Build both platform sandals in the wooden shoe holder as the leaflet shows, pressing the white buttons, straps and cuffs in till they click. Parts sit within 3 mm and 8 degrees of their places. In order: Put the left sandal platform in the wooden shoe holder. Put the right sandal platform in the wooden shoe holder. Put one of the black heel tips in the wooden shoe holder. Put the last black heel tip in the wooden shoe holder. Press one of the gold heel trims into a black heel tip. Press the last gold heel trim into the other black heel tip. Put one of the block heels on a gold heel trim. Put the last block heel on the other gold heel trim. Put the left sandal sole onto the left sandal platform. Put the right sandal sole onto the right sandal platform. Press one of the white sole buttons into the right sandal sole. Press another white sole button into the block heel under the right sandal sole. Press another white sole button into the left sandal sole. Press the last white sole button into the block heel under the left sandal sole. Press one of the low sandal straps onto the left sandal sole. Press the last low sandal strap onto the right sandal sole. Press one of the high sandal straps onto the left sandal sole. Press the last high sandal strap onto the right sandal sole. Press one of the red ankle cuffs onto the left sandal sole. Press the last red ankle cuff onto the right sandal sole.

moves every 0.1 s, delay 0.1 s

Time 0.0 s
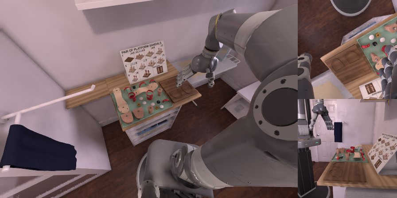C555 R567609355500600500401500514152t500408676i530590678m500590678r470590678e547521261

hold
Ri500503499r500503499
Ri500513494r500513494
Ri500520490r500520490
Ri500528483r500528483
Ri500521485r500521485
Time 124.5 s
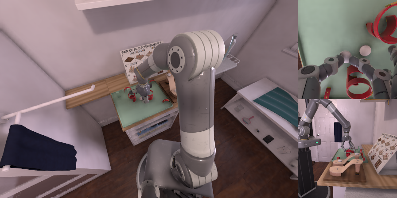C555 R493673371500600500459500591009t500481675i530595676m500513677r470596676e530537308

R510466504500504500500
R520462508500509500500
R534465513500515500500
R546471518499520500500
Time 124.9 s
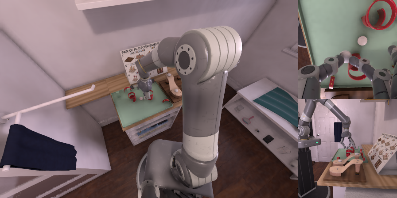C555 R498660373500600501465499594009t500481675i530595676m500513677r470595677e534532301

R554479522499524500500
R558488523499526500500
R560494524500527500500
R561499524500527499500
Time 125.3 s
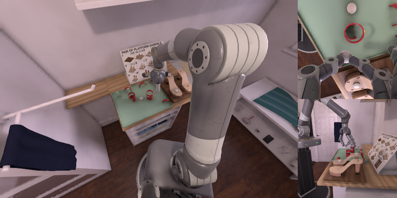C555 R520650382500600500500500600009t500481675i530595676m500513677r470595677e540531299

R561504524500527499500
R560508524500527500500
R560512523500527500500
R560515523501526499500
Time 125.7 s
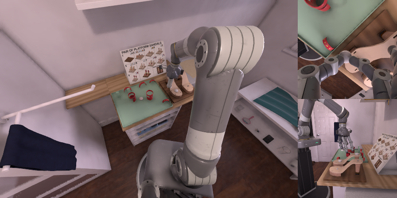C555 R547652393500600499542501591009t500481675i530595676m500513677r470595677e546534307

R560517524501526499500
R560519524501527500500
R556521522501525500500
R547520518501520499500
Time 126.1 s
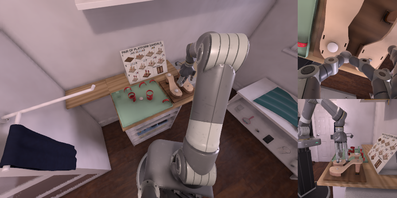C555 R574659404500600499575501566009t500481675i530595676m500513677r470595677e553544320

R534516514501515499500
R521511508501510499500
R510506504501505500500
R503502501
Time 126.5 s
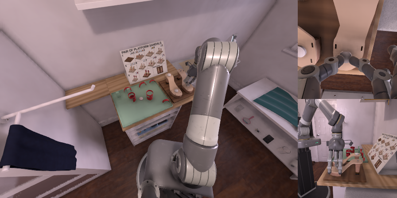C555 R590666410500600499589501546009t500481675i530595676m500513677r470595677e558553328

hold
hold
R500500500
hold
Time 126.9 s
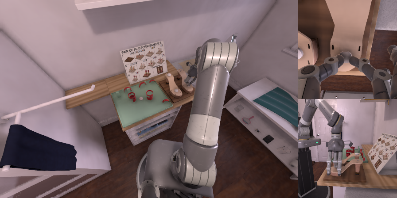C555 R591667411500600500590500544009t500481675i530595676m500513677r470595677e559553328

R500501500
R500502500
R500503500
R500504500
R500505500
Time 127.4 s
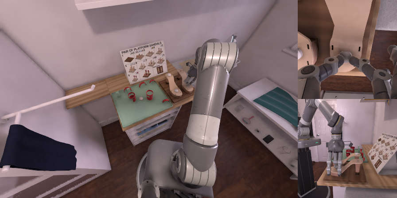C555 R591668411500600500590500544009t500481675i530595676m500513677r470595677e559554329

R500505500
R500505500
R500506500
R500506500
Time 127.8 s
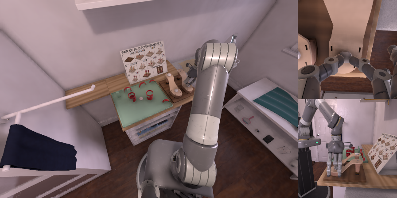C555 R591669411500600500590500545009t500481675i530595676m500513677r470595677e559554330

hold
hold
R500503500t500506498i500502499m500491496r500503498
R500501501t500501500i500514492m500498499r500514492
